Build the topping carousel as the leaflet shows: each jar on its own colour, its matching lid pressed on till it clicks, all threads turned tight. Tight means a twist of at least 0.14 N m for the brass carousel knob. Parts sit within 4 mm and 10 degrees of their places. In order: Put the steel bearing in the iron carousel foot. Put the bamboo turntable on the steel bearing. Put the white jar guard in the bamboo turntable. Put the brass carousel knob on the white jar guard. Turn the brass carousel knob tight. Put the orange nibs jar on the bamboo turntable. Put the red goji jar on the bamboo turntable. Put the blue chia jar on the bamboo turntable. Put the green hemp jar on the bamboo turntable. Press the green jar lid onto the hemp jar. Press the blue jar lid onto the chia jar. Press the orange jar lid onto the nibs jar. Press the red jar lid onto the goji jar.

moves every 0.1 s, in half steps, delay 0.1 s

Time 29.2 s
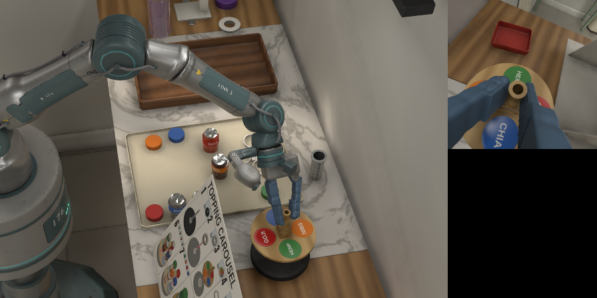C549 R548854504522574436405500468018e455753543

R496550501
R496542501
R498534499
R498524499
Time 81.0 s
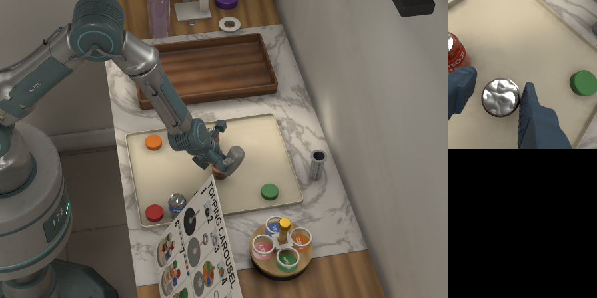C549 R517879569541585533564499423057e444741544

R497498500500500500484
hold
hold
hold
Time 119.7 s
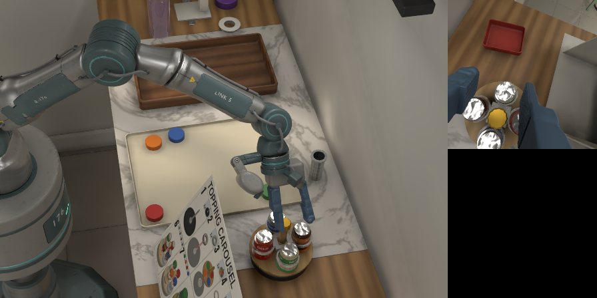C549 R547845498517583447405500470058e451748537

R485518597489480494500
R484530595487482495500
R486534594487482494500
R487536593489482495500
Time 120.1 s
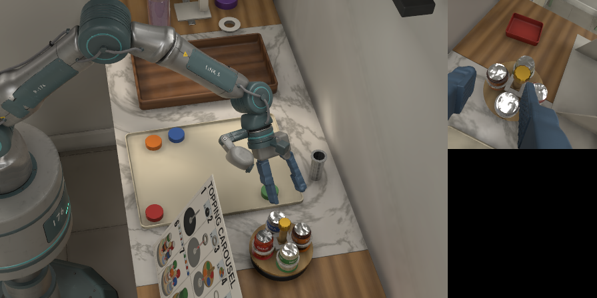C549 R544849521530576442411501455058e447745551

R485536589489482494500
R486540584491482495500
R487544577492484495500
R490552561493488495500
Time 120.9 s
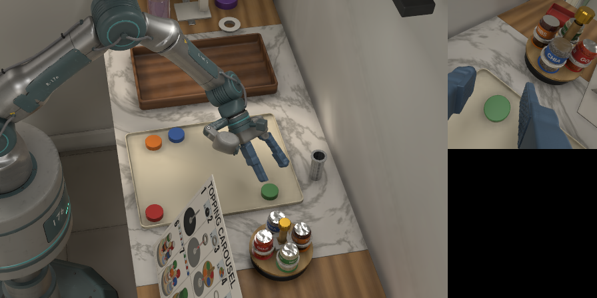C549 R540870549545567440421499439058e452755568

R496526499
R497510497
R497502497
hold
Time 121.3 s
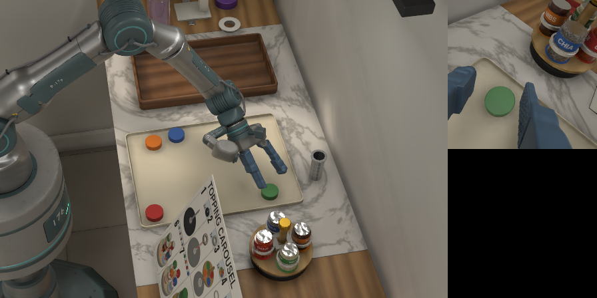C549 R540877550545567441421499438058e455759569

hold
R501510493501500498500
R505524488500502497500
R503534490
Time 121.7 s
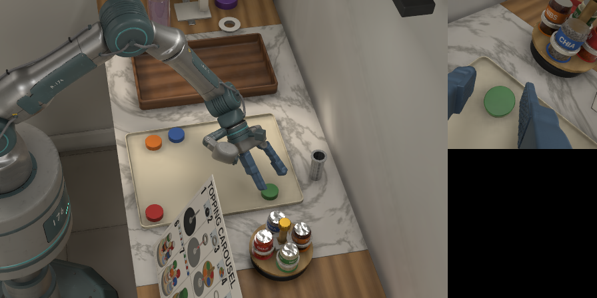C549 R541880549546566441421500439058e456762569

R500536497
R500526500
R499518502
R497508500
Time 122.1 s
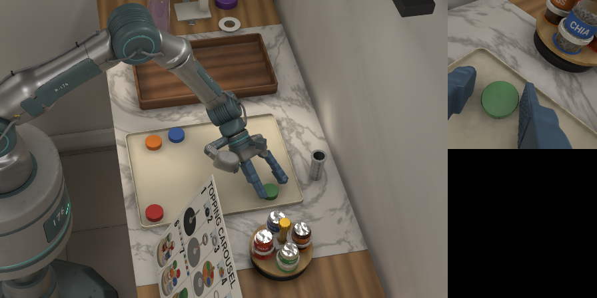C549 R541886549546566441421500439058e459766569

hold
hold
R498498499501500498460
R498498499500500500460
R497498498500500500460
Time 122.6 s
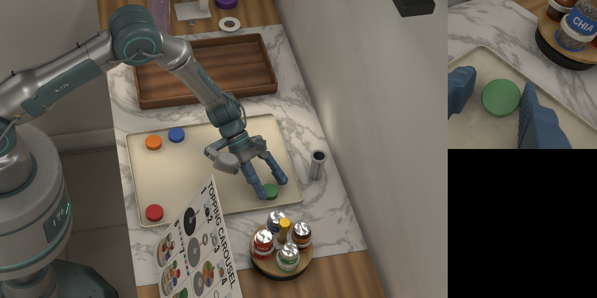C549 R541887549546566441421500439046e459767570

R498496499500500500460
R498496499500500500490
R498496499500500500490
R497498497500500500490
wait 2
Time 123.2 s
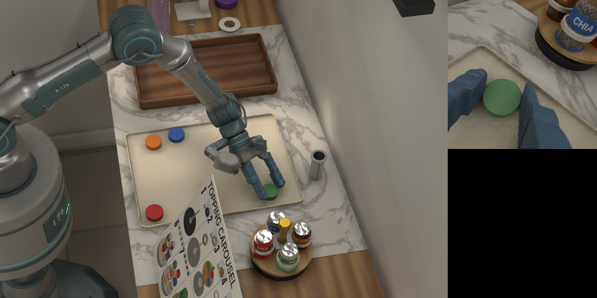C549 R541887549546566441421500439046e459767569

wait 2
R498478499
R498454499
R497428495
R499410489501502498500
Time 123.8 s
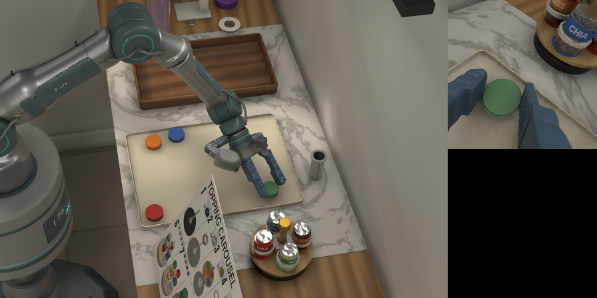C549 R541881549546566441421500439046e456761568

R502402476503504500500
R502404461502508501500
R505412444502510501500
R508422429503514502500
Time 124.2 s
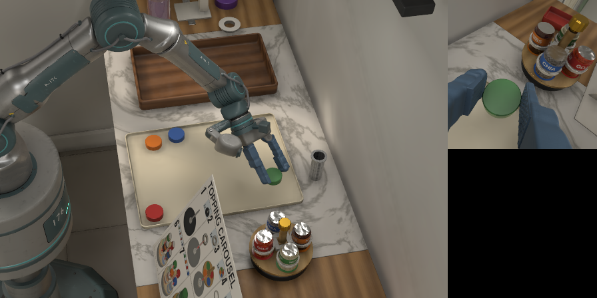C549 R542863544544567440419501441046e450751564

R508436415503516502500
R511448408503516502500
R508462404503518502500
R508470400503520502500
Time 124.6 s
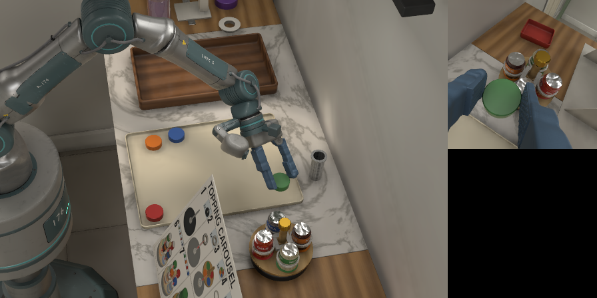C549 R544849527536570438413500450046e447746554

R510472398504520502500
R510474398504518502500
R511482399502518501500
R509492406503516499500
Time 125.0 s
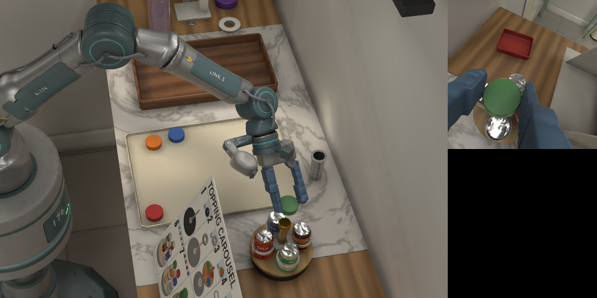C549 R547844505525573436407500463046e450747543

R506518423502514501500
R504540444502510501500
R501552469500506500500
R500552487
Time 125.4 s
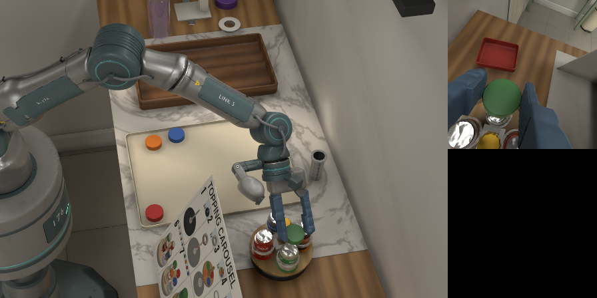C549 R549849487517575436403500474046e456755534

R497540497
R496528499
R498512501
hold
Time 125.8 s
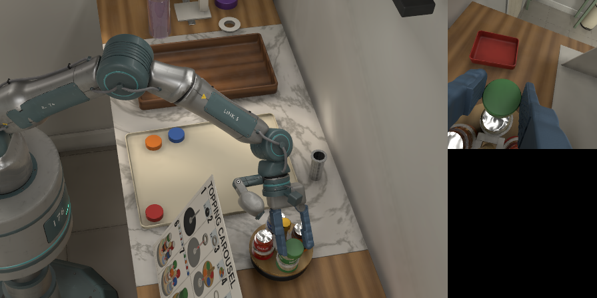C549 R549857486517574435403500475046e458759534

hold
hold
R495508511
R494518521
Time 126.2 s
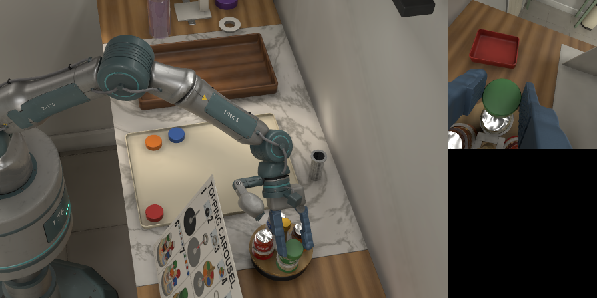C549 R549858486517574435403500475046e458759534

R494522521
R494518515502500501500
R494512507
R495504503
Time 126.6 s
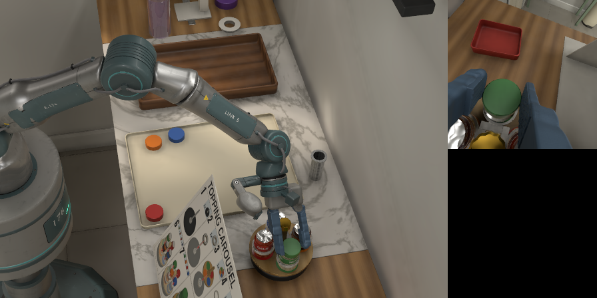C549 R549863490517575436403500475046e459760536

R497500503
R496498505
R496498505494500498500
R498498501488500497500
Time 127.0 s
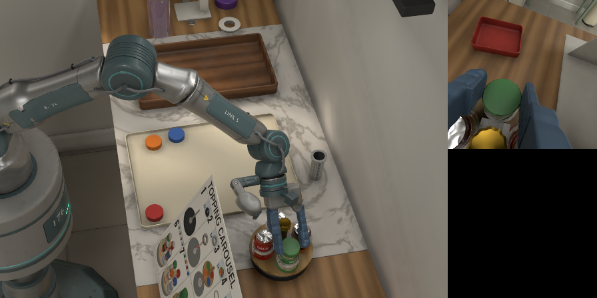C549 R548863491517574435403500475046e460761537

R498502501487500496500
R498504499487500496500
R498510499490500497500
R496516499
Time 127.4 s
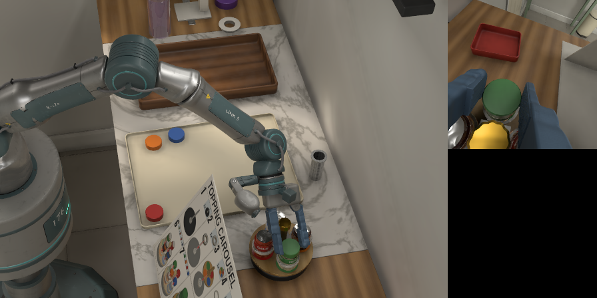C549 R548865491519567428403500475046e461763539

R496516499
R496518499
R496520499
R496518499
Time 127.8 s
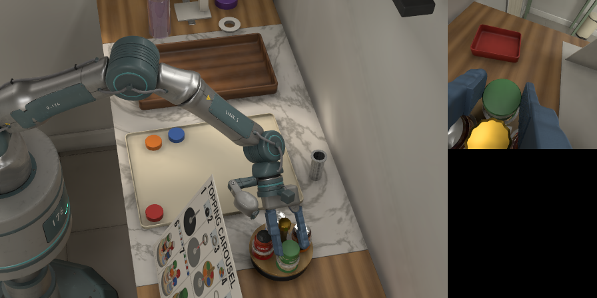C549 R548866491520566428403502475046e462764539

R496508499
R496496499
R497484497
R497476495
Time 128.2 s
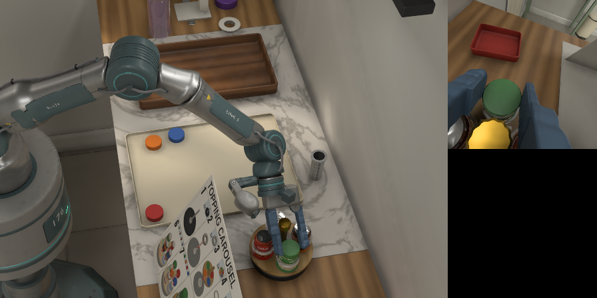C549 R548865491519567428403500475046e462764539

R497478497
R496488499
hold
hold
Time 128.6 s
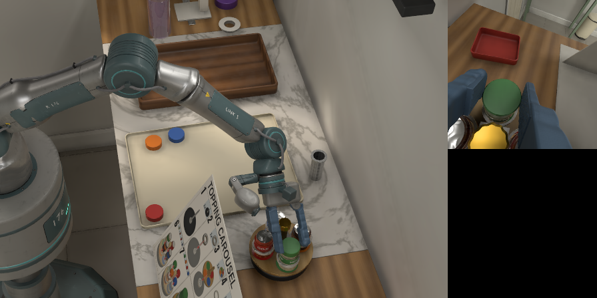C549 R548862491519567428403500475046e460762539

R499494498508500502500
R500492494515500504500
R497498495516500503500
R496506499512500501500
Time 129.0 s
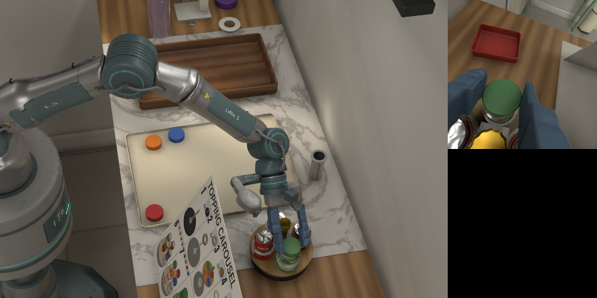C549 R549862490517572433403499475046e460761537

R498506501
R498502501
R497500503
R495498505
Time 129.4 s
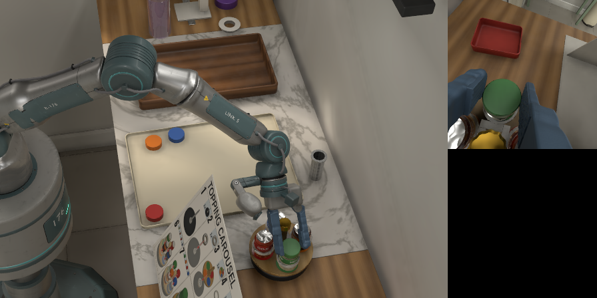C549 R549863491517575436403500475046e460761536

R495498503494500498500
R498500501490500497500
R498502501487500496500
R498504501485500496500
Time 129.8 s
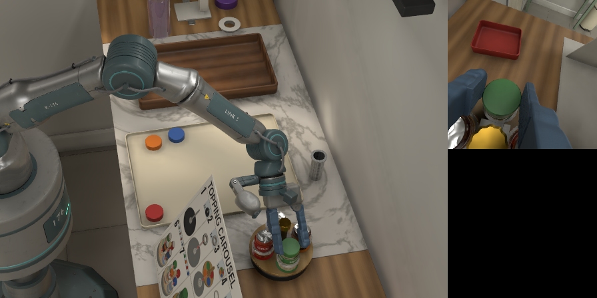C549 R548864491518571432403500475046e460761537

R498512499
R499518498496500499500
R497520495
R497526495
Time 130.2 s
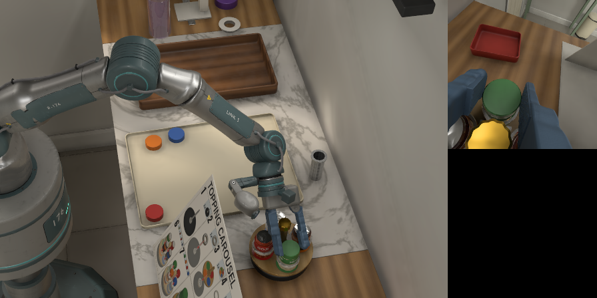C549 R548866491519566428403501475046e462764539

R497526495
hold
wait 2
R497514497
R497506497
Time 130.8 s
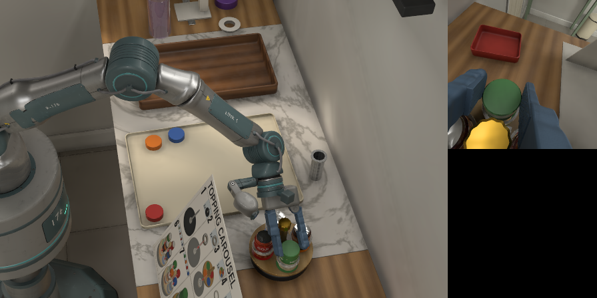C549 R548866491520566427403501475046e462765539

R496500499
R494492499
R494482498
R494474498
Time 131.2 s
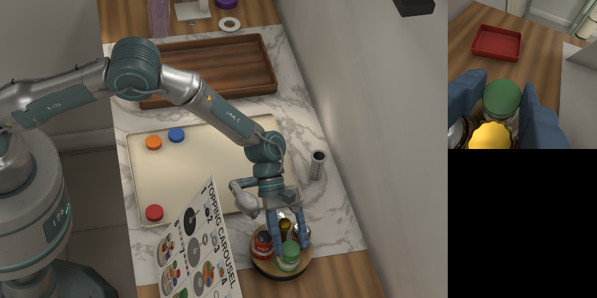C549 R549865491519566428403500475046e461763539

R496478499
hold
R498496499
hold
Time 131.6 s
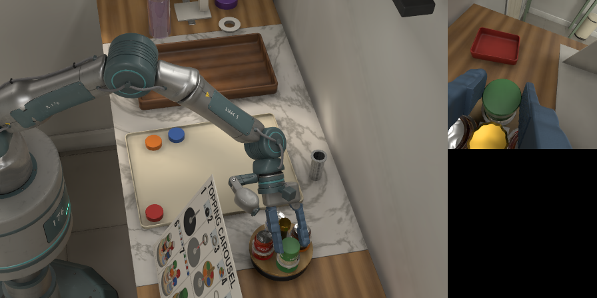C549 R548862491519567428403500475046e460762539

hold
R498502501
R498510501
R498514501
R496510501500500500510
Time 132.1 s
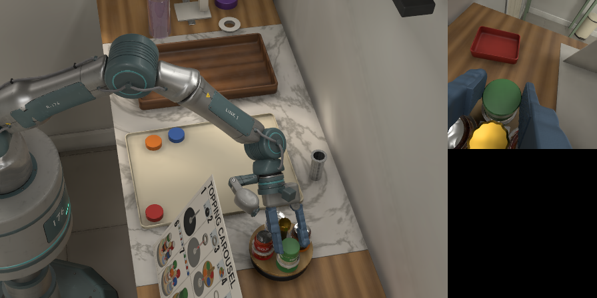C549 R548864491519567428403500475046e461763539

R496504501500500500508
hold
hold
hold
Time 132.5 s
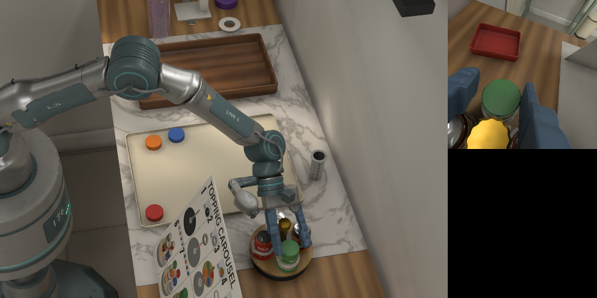C549 R548866491519566428403500475054e461763539

hold
R497478497
R494456498
R494428498
R494410500502502501500
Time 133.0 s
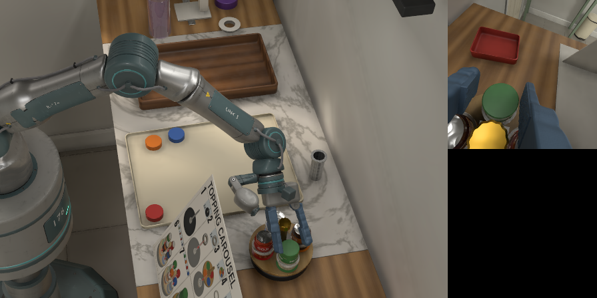C549 R548860491519566428403500475054e458758539

R491400508508510500500
R484406520519520499500
R470442542539542499500
R456484564559560499500
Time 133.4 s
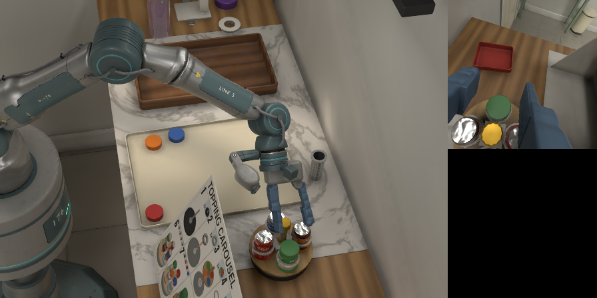C549 R545840495511574434401503486054e452750539

R450514581566570494500
R448524587563576488500
R447526590556580483500
R448526593545584478500
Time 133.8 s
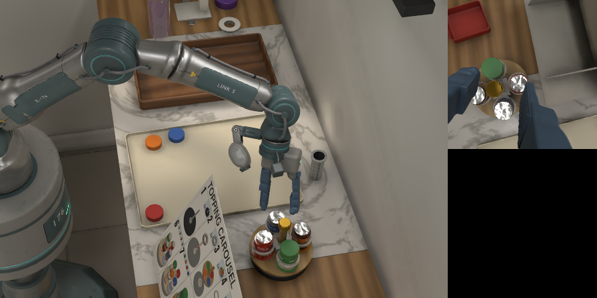C549 R536842510493595469406504532054e451749536

R447526594532588480500
R446526593523590484500
R448528593514590488500
R446528591506590494500
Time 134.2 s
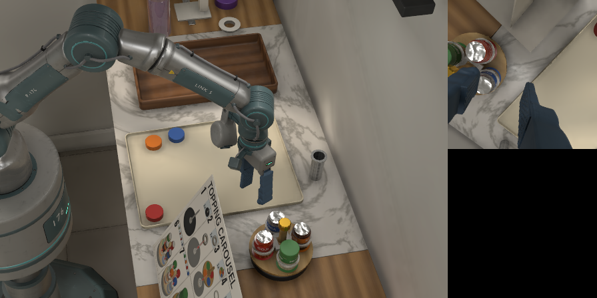C549 R524848533499600498452501588054e441738539

R444526589503590499500
R444526587502590500500
R444524589502590502500
R445524588505590508500
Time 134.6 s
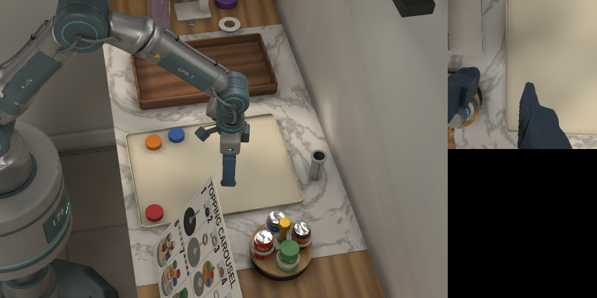C549 R513855552500600500519500598054e436734547

R444524589512590513500
R443526590519588517500
R444524591529586521500
R447522589539584523504
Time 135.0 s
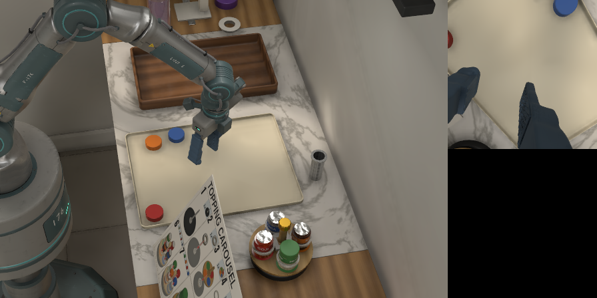C549 R502860570493599509571498571054e435734551

R453518584547578520500
R458514580549572514500
R464512570547564506500
R471512559543554501500
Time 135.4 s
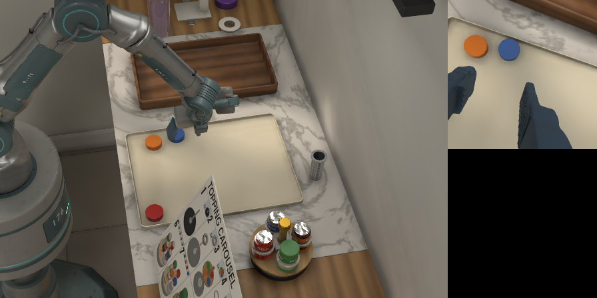C549 R491865591497588548599497512058e435734551

R475514552540548500500
R480524542534542498500
R485540532526532498500
R491542518518520497500
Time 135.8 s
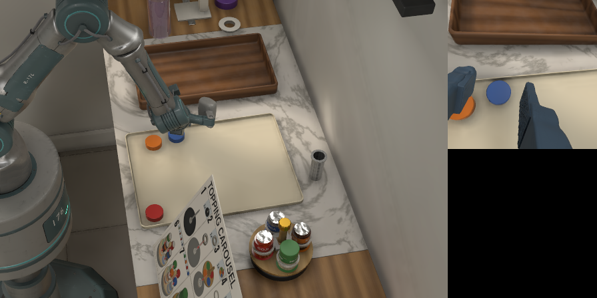C549 R486870602517573567597499476058e440738552

R497534505
R498518499502502499500
hold
hold
